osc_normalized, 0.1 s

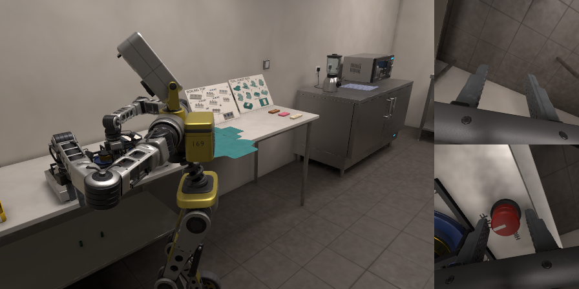R 351 -131 93, 1 0 -100, -49 87 0, 50. L 331 301 162, 0 0 -100, -82 57 0, 50. Base. Camera -182 1157 702, 4 -93 -37, -100 -3 -3

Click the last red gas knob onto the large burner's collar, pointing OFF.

[0.001, -0.002, 0.042, 0.000, 0.000, 0.000, 0.10, 0.000, 0.000, 0.000, 0.000, 0.000, 0.000, 0.09, 0.000, 0.000, 0.000]
